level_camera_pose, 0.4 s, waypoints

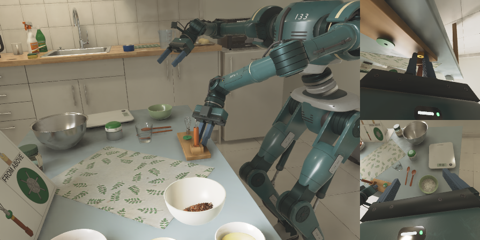R -64 202 1282, -66 61 -43, -55 0 84, 110. L 50 418 934, -38 76 -52, 81 0 -59, 16. Base. Camera 450, -2 34 94, 100 5 0
R484550570434561457445500584110 L512605484462576448581500441016 B500500500

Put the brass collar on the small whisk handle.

L515587484462576448580500441010
